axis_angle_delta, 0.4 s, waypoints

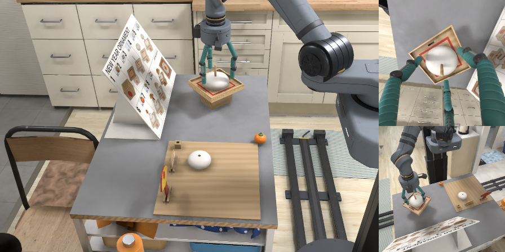R 514 -329 115, 1 -1 -100, 62 79 0, 105. Camera 437 951 892, 11 -78 -62, -99 -10 -5

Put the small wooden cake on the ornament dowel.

position: 0.5 5.8 6.0; rotation: 0.09 0.07 -0.99 3.3; gripper: 9.9
